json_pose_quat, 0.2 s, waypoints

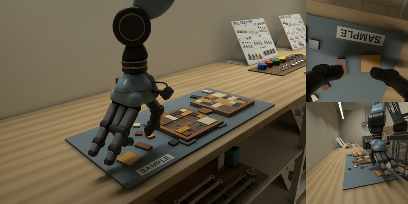R 725 260 59, -1 0 -100, 15 99 0, 47, tips 0 -36 158, 30 124 157, 0 34 160, -30 122 160. Camera 378 738 376, 50 -79 -35, -85 -52 -3
{"arm": {"position": [0.725, 0.260, 0.059], "rotation": [0.004, -0.076, -0.997, 0.000], "gripper": 0.047, "thumb": [0.000, -0.036, 0.158], "index": [0.030, 0.124, 0.157], "middle": [0.000, 0.034, 0.160], "ring": [-0.030, 0.122, 0.160]}}

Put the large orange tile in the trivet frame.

{"arm": {"position": [0.737, 0.287, 0.051], "rotation": [-0.001, -0.060, -0.998, -0.004], "index": [0.030, 0.124, 0.158], "ring": [-0.030, 0.125, 0.156]}}
